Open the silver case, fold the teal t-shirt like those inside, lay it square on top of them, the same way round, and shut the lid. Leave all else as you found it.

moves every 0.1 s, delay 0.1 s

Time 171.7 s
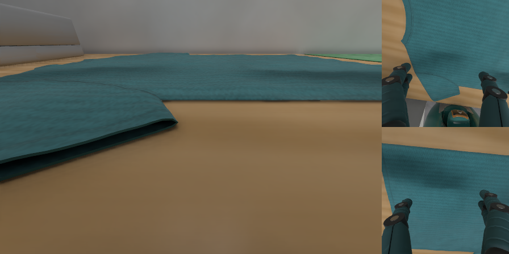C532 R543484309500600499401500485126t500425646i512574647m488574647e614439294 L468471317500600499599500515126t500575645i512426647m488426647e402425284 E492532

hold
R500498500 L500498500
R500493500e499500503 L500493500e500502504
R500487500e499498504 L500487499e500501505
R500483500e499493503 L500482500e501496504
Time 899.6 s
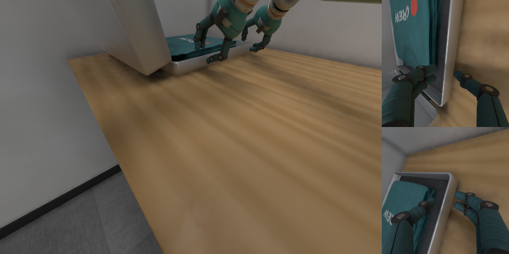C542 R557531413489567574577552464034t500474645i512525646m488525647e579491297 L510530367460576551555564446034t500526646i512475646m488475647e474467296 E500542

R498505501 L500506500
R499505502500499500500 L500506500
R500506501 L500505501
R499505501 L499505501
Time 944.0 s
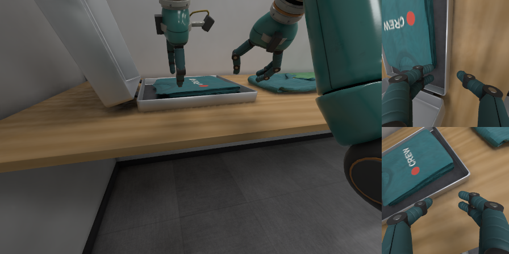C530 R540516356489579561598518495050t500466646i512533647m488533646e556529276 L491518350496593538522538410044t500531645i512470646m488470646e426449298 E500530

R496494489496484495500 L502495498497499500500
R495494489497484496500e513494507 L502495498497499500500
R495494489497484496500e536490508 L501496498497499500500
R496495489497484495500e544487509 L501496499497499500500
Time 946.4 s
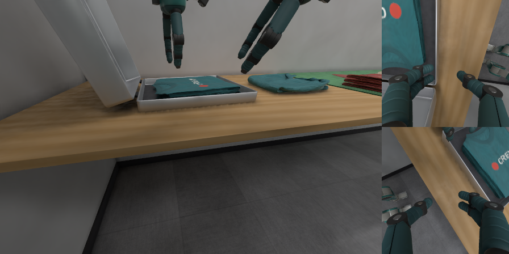C530 R525506321463589528521479595050t500466646i512533647m488533646e605496283 L489508347499600509526509404044t500531645i512470646m488470646e428447299 E500530

R494498487501488497500e502490502 L497497499497499500500
R494498488501488497500e506485501 L498499499
R495498489502489497500e504487502 L498499499498500500500
R495499489501490497500 L497499499497500500500
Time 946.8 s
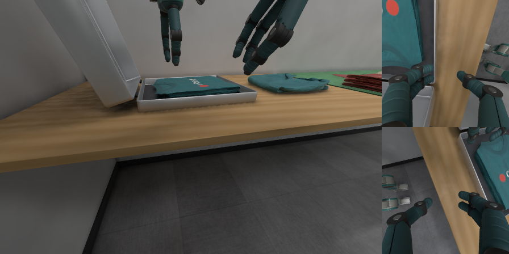C530 R523506316463590524505476597050t500466646i512533647m488533646e606492284 L488507346499600506527506404044t500531645i512470646m488470646e428447298 E500530

R495499489501490497500 L497499499
R495498490501490497500 L498497500498500499500
R495499490501491498500 L498498499498500499500
R496499491501492498500 L498499499498500500500
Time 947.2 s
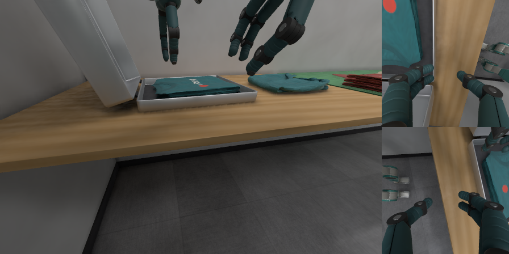C530 R521505311464591520490475596050t500466646i512533647m488533646e605491286 L487506346500600502527502404044t500531645i512470646m488470646e428447299 E500530

R496499492501493498500 L498499500
R498500495 L499500500499500500500
R499500498
hold
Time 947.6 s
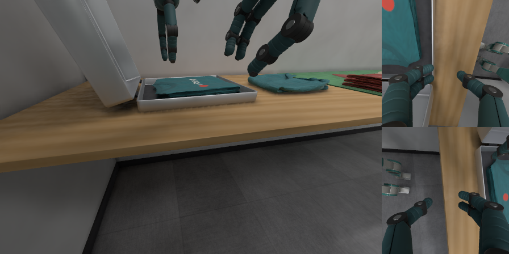C530 R520505308464591519482474595050t500466646i512533647m488533646e604490286 L487506345500600500527500404044t500531645i512470646m488470646e428448299 E500530

hold
R500496500e501494499 L500495500
R500487500501500500500e503482496 L500485500501500500500e500497497
R500479500e504470492 L500476500502500500500e502495494
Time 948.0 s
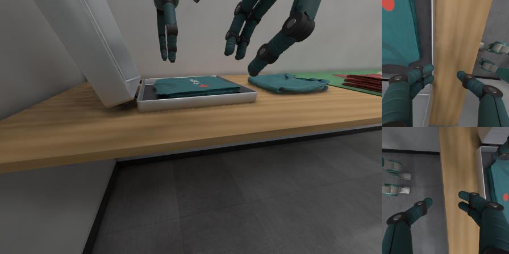C530 R520504308464591520482473594050t500466646i512533647m488533646e604490285 L487504345500600502527501404044t500531645i512470646m488470646e428450298 E500530

R500479500e504468488 L499479499e505492492
R500487500e503476488 L500489499499500500500e507494493
R501499500499500500500e502489492 L500503500498500500500e506504497
R501506501498500500500 L500509501e503509501
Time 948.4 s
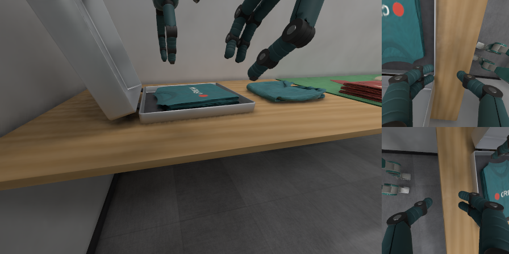C530 R520508307464591519482473595050t500466646i512533647m488533646e606488280 L487509344500600501527501404044t500531645i512470646m488470646e431456294 E500530

hold
hold
hold
R500499499
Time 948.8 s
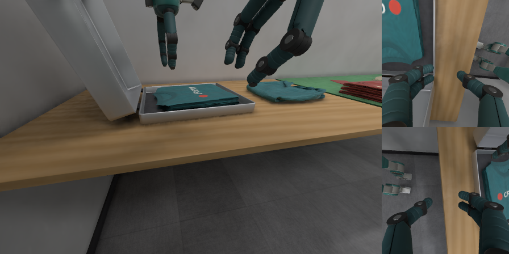C530 R520508307464591518482474595050t500466646i512533647m488533646e606488281 L487509344500600501527501404044t500531645i512470646m488470646e431457295 E500530

B501498500
B502495500
B503492500
B505488499
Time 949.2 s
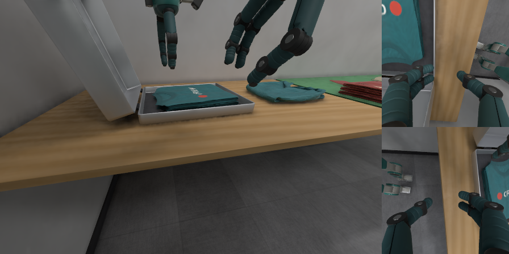C530 R520508307464592518482474595050t500466646i512533647m488533646e606488280 L487509344500600501527501404044t500531645i512470646m488470646e431457294 E500530

B507484499
B509480499
B510477500
B511474499
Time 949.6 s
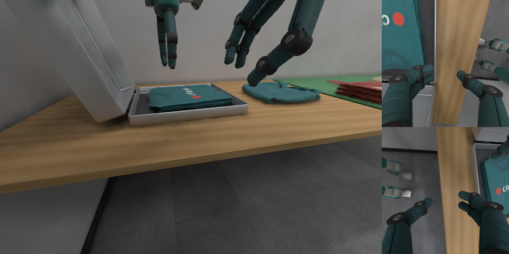C530 R520508307464592518482474595050t500466646i512533647m488533646e606488280 L487509344500600501527501404044t500531645i512470646m488470646e431457294 E500530

B512471499
B513469499
B514467499
B515465499
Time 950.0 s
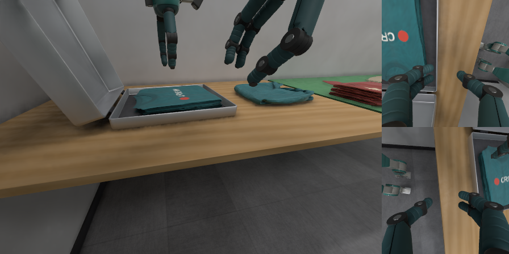C530 R520508307464591518482474595050t500466646i512533647m488533646e606488280 L487509344500600501527501404044t500531645i512470646m488470646e431457294 E500530

B516463499
B516462499
B516461499
B516461499
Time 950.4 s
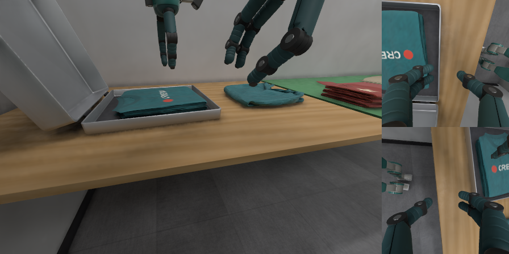C530 R520508307464591518482474595050t500466646i512533647m488533646e606488280 L487509344500600501527501404044t500531645i512470646m488470646e431457294 E500530

B517461499
B517462499
B516463499
B515464499
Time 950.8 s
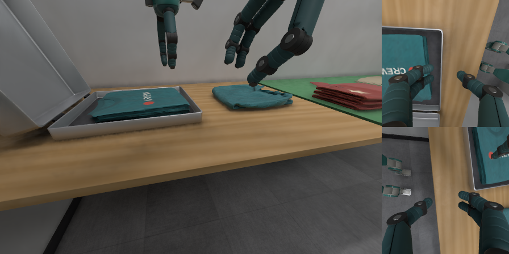C530 R520508307464591518482474595050t500466646i512533647m488533646e604488279 L487509344500600501527500404044t500531645i512470646m488470646e429457293 E500530

B514465499
B514466499
B513469499
B512472499
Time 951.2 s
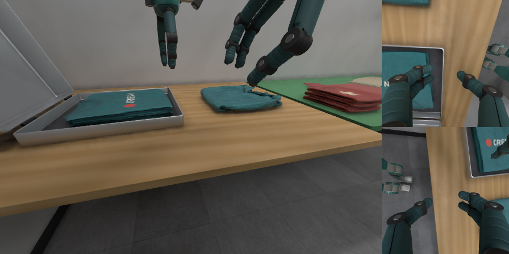C530 R520508307464591518482474595050t500466646i512533647m488533646e606488280 L487509344500600501527501404044t500531645i512470646m488470646e430457294 E500530

B511475499
B510478499
B508481499
B506485500
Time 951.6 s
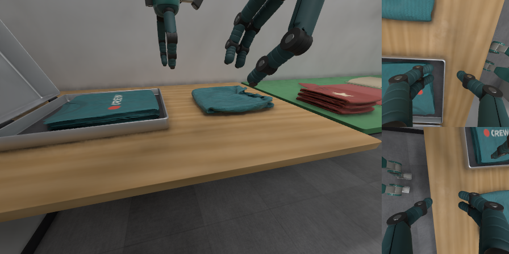C530 R520508307464591518482474595050t500466646i512533647m488533646e605488280 L487509344500600501527501404044t500531645i512470646m488470646e430457294 E500530

B505488500
B503492500
hold
B502498500
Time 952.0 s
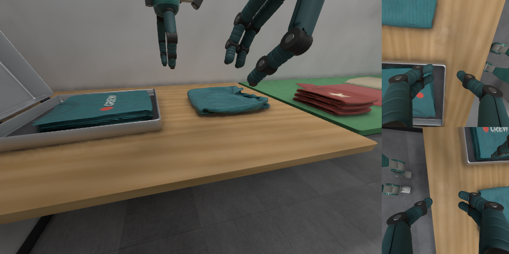C530 R520508307464591518482474595050t500466646i512533647m488533646e606488280 L487509344500600501527501404044t500531645i512470646m488470646e430457294 E500530

B504496500
B508493499
B512489499
B515485499
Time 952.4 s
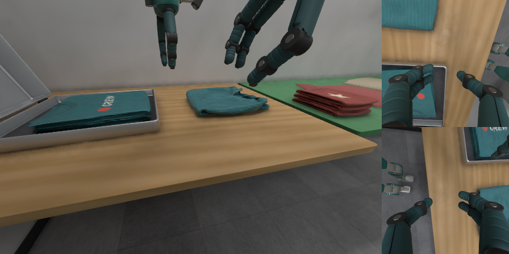C530 R520508307464592518482474595050t500466646i512533647m488533646e606488281 L487509344500600501527501404044t500531645i512470646m488470646e431457295 E500530

B519481499
B522477498
B526474498
B528472498
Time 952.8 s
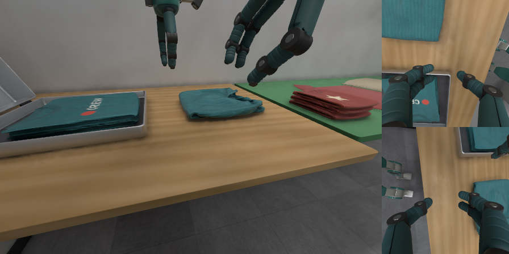C530 R520508307464591518482474595050t500466646i512533647m488533646e606488281 L487509344500600501527501404044t500531645i512470646m488470646e431457295 E500530

B531470498
B533468498
B535466498
B537464498
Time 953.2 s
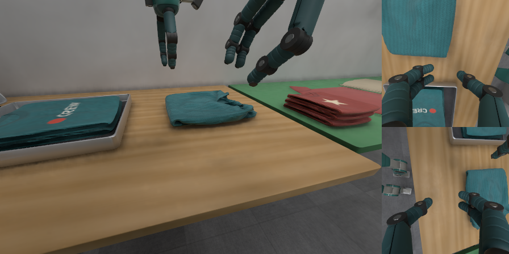C530 R520508307464591518482474595050t500466646i512533647m488533646e604488279 L487509344500600501527501404044t500531645i512470646m488470646e429457292 E500530

B538462497
B539461497
B540461497
B540461498
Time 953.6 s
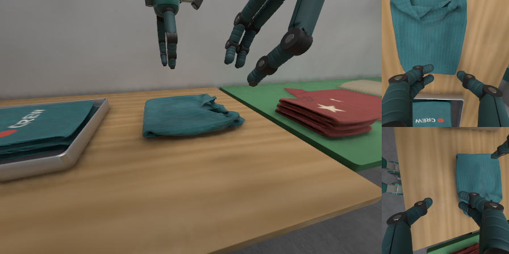C530 R520508307464591518482474595050t500466646i512533647m488533646e604488278 L487509344500600501527501404044t500531645i512470646m488470646e428457292 E500530

B539461498
B539461497
B538462497
B537464497
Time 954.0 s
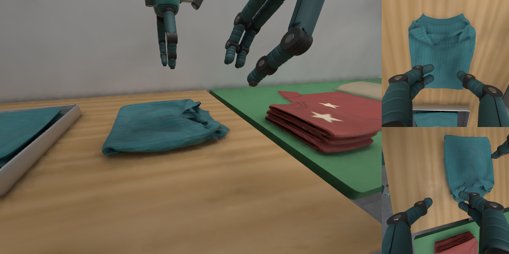C530 R520508307464591518482474595050t500466646i512533647m488533646e606488280 L487509344500600501527501404044t500531645i512470646m488470646e430457294 E500530

B535466498
B533467498
B531470498
B528472498
